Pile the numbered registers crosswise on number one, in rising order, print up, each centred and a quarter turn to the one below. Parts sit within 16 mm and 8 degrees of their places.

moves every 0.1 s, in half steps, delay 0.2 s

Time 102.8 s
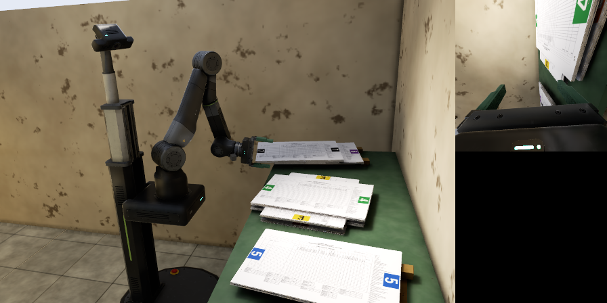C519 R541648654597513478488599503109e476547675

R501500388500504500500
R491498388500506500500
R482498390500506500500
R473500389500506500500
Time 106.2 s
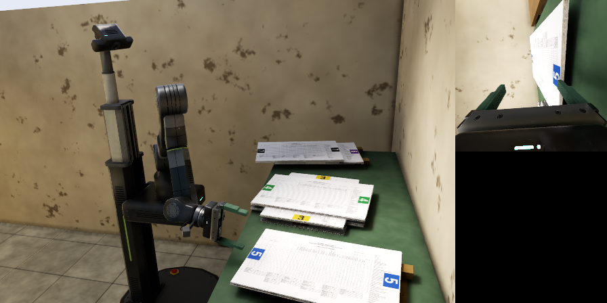C519 R504655508590515460486599507109e449564572

hold
R497524503497500497500
R499546503496500495500
R514548496498500495500
R532534488498500495500
R552518479
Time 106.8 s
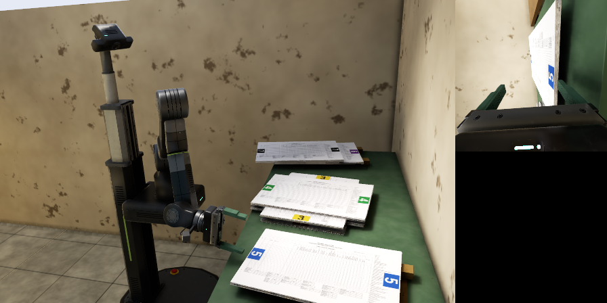C519 R504660508590513459488599505109e450569568

R567506473
R570498471
R566498471
R553498477
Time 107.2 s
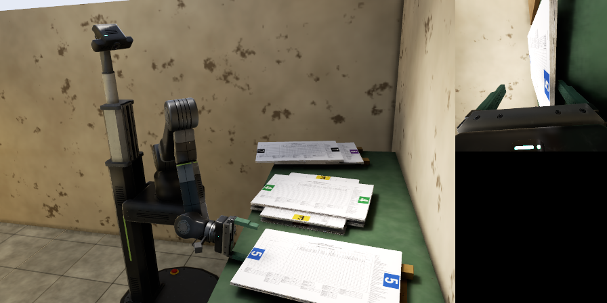C519 R515665504591510459490599504109e458576565

R539498485
R521498493
hold
hold
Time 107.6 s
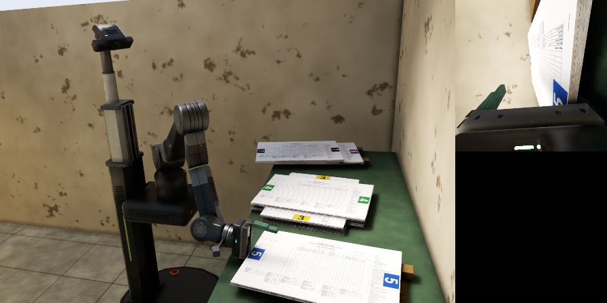C519 R527665498591511459490599504109e465579566

hold
R499496503499500498460
R499496503499500498460
R501498502500500500460
hold
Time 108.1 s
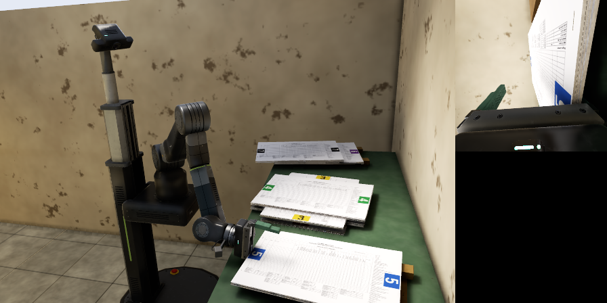C519 R527665498591510459491599504109e466579566

hold
R501496502499500498460
R499494503500500500460
R498494501500500500460
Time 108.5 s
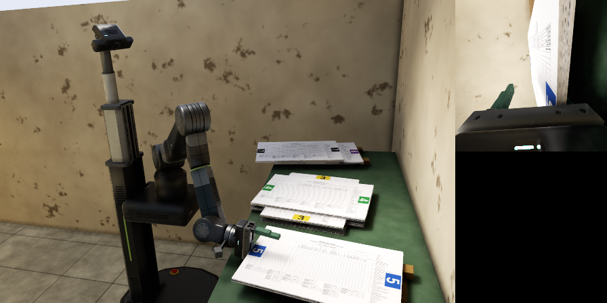C519 R528665498591510459491599504070e466580566

R498496501500500500460
R499496503501500502460
R499496503501500502468
hold
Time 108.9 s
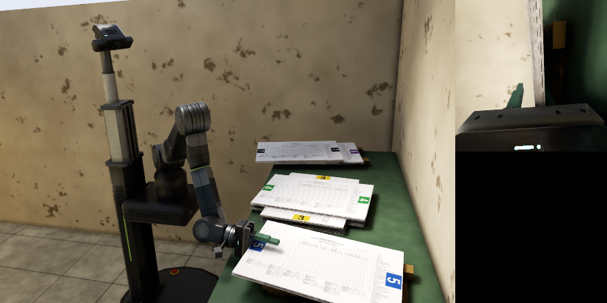C519 R528665498591510459491600504022e466580565

R499496503
hold
R499486503
R499470503
R499452503500500500500
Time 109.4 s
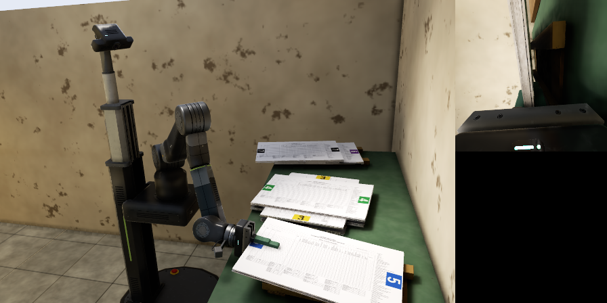C519 R528665498591511459490599504010e466579566

R499438503
R498434501497500493500
R498438501494500485500
R499456503
